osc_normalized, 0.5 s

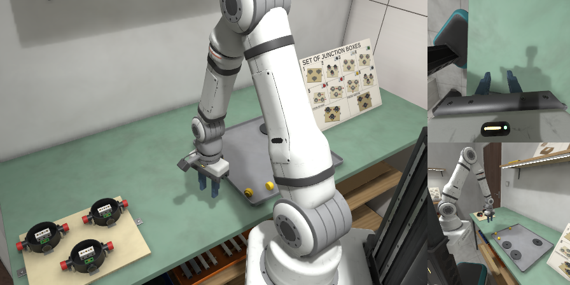R 291 -269 96, 0 0 -100, 82 -57 0, 36. Base. Camera 189 457 824, 10 -79 -60, -99 -12 0

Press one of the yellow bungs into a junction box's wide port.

[-0.569, -0.405, -0.068, 0.002, 0.000, 0.198, 0.35, 0.000, 0.000, 0.000]
